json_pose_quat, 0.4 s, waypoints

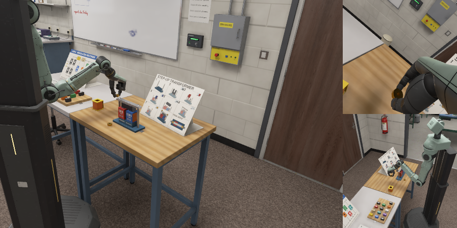R 401 -352 1019, 1 0 -100, 83 -55 1, 11, tips 19 35 148, 21 76 150, 8 54 76, -14 51 68. Base. Camera -1127 -687 1569, 92 -2 -40, 1 -100 7
{"arm": {"position": [0.401, -0.352, 1.019], "rotation": [0.005, 0.881, 0.473, 0.004], "gripper": 0.011, "thumb": [0.019, 0.035, 0.148], "index": [0.021, 0.076, 0.150], "middle": [0.008, 0.054, 0.076], "ring": [-0.014, 0.051, 0.068]}, "base": [0.000, 0.000, 0.000]}

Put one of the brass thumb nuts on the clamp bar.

{"arm": {"position": [0.321, -0.379, 1.063], "rotation": [0.000, 0.854, 0.520, -0.001], "gripper": 0.000, "thumb": [0.021, 0.051, 0.143], "index": [0.023, 0.059, 0.145], "middle": [0.008, 0.053, 0.077]}}
